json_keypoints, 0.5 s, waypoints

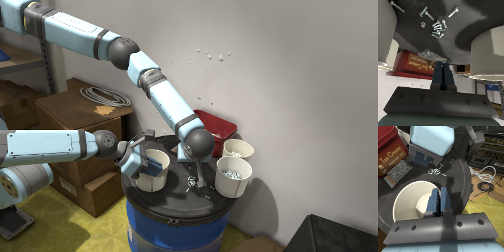R 652 342 597, 58 58 -57, 71 -71 0, 5. L 704 454 590, -38 47 -80, -79 -61 1, 2. Camera 981 -98 1081, -40 76 -51, 85 52 10
{"right": {"points": [582.3, 272.9, 665.0, 643.2, 351.3, 596.5, 660.9, 333.6, 596.6]}, "left": {"points": [750.0, 397.4, 685.1, 695.6, 447.1, 589.8, 713.2, 460.7, 589.5]}}

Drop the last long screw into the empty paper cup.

{"right": {"points": [582.3, 273.1, 664.9, 642.7, 351.9, 596.4, 661.3, 333.4, 596.5]}, "left": {"points": [712.1, 405.3, 724.6, 646.7, 405.6, 623.5, 653.8, 424.4, 621.0]}}
